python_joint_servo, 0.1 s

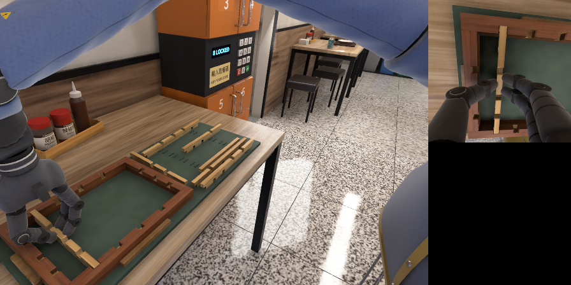R joints 112 -4 -122 82 -65 25 -86, 787 166 48, 0 -9 -100, -15 -98 8, 6, tips 0 -15 175, 15 13 177, -15 13 177. Torso joints 546. Base. Camera 344 367 489, 34 -79 -50, -91 -42 4
arm.servo_j([1.950, -0.077, -2.131, 1.433, -1.126, 0.439, -1.504])
arm.gripper.move(0.006)
arm.move_thumb(0.000, -0.015, 0.175)
arm.move_index(0.015, 0.013, 0.177)
arm.move_middle(-0.015, 0.013, 0.177)
torso.move(0.546)
base.move(0.000, 0.000, 0.000)

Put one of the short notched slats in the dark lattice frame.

arm.servo_j([1.948, -0.079, -2.133, 1.430, -1.125, 0.438, -1.505])
arm.gripper.move(0.000)
arm.move_thumb(0.000, -0.014, 0.175)
arm.move_index(0.015, 0.012, 0.177)
arm.move_middle(-0.015, 0.012, 0.177)
